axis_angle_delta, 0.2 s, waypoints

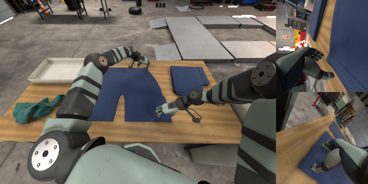R 365 -50 848, -1 0 -100, -33 94 1, 60, tips 13 3 104, 18 76 105, 3 75 105, -10 77 102. L 726 199 850, 39 15 -91, -35 94 1, 60, tips 13 -3 104, 18 -76 105, 3 -76 105, -10 -76 102. Base. Head 20 55. Camera 123 26 1372, 54 20 -82, 34 -94 0

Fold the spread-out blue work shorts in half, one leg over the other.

right position: 0.1 -0.1 -0.9; gripper: 6.1; thumb: 0.0 0.0 0.0; index: 0.0 0.0 0.0; middle: 0.0 0.0 0.0; ring: 0.0 0.0 0.0
left position: 0.0 0.0 -0.9; rotation: -0.61 -0.39 -0.69 0.8; gripper: 6.0; thumb: 0.0 0.0 0.0; index: 0.0 0.0 0.0; middle: 0.0 0.0 0.0; ring: 0.0 0.0 0.0
base: 0.0 0.0 0.0
head: -0.2 0.0
